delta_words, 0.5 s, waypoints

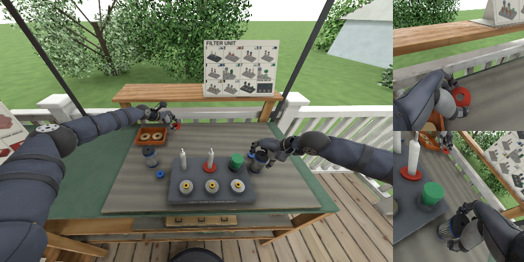R 282 478 350, -1 100 0, -45 -1 89, 68, tips 15 6 124, 24 88 125, 6 89 125, -10 40 66, -21 39 59. L -126 495 607, 54 84 -2, -4 0 -100, 34, tips 15 -11 124, 15 -77 126, 6 -44 66, -10 -40 58, -22 -41 53. Base. Head 3 42. Camera 1410, 0 67 74, 100 0 0

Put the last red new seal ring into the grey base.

R right 0 open 1t500500500i500500500m500500500r500500500l500500499 L right 30 up 71 near 120 tipaway 0 close 15t501488499i501511499m500499498r500499499l500499499 B500500500
